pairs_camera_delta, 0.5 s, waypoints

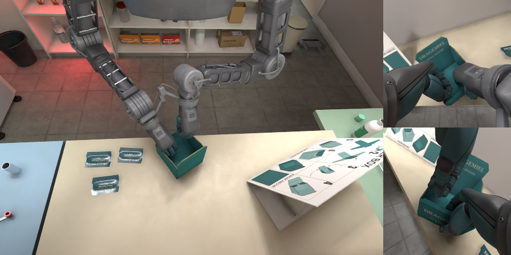R -86 73 793, 7 42 90, 59 71 -38, 28, tips 15 21 124, 21 64 126, 4 65 125, -12 64 122. L -45 16 743, -33 34 88, -40 -89 20, 0, tips 14 -41 123, 21 -51 125, 4 -50 124, -12 -51 121. Camera 745, 7 -51 -86

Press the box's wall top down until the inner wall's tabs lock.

R: position x=-6 y=-2 z=+1 rotation rx=+0.1 ry=-0.3 rz=-0.4 grip=-7 thumb thumb_x=+0 thumb_y=+0 thumb_z=+0 index index_x=+0 index_y=-5 index_z=-1 middle middle_x=+0 middle_y=-10 middle_z=+0 ring ring_x=+0 ring_y=-10 ring_z=-1 | L: position x=-4 y=+1 z=+3 rotation rx=+0.2 ry=-0.4 rz=-0.4 thumb thumb_x=+1 thumb_y=-3 thumb_z=-1 index index_x=+0 index_y=+2 index_z=-1 middle middle_x=+0 middle_y=+0 middle_z=+0 ring ring_x=+0 ring_y=+0 ring_z=+0
